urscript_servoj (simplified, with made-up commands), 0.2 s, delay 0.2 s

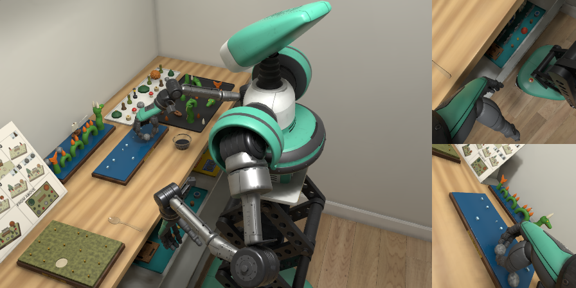R joints 32 33 -35 110 37 -70 13, 511 -88 58, 6 6 -100, 86 51 8, 21, tips 15 26 124, 24 63 126, 6 62 125, -10 43 56, -22 42 51. L joints -34 45 9 140 45 -95 13, 181 268 -28, -61 10 -78, -74 26 61, 96, tips 15 12 123, 21 -106 124, 4 -106 125, -13 -107 122, -28 -104 102. Torso joints 292. Base. Camera -190 1032 1035, 27 -74 -62, -94 -35 1
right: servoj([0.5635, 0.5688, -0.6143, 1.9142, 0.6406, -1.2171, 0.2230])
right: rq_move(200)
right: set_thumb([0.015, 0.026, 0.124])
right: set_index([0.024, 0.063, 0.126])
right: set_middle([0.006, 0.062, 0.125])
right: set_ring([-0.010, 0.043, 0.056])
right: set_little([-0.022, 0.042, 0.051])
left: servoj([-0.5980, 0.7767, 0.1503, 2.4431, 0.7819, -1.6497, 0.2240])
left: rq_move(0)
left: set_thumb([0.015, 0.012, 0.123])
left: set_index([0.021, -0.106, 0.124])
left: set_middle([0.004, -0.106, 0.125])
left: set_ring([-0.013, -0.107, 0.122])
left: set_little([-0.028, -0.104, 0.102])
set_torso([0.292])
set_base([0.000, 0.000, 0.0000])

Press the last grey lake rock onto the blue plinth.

right: servoj([0.5370, 0.5665, -0.6247, 1.8881, 0.6230, -1.1716, 0.2119])
right: rq_move(240)
right: set_thumb([0.016, 0.039, 0.121])
right: set_index([0.023, 0.056, 0.123])
right: set_middle([0.006, 0.057, 0.123])
right: set_ring([-0.010, 0.043, 0.055])
left: servoj([-0.5965, 0.7770, 0.1491, 2.4427, 0.7819, -1.6504, 0.2245])
set_base([0.000, 0.000, -0.0003])
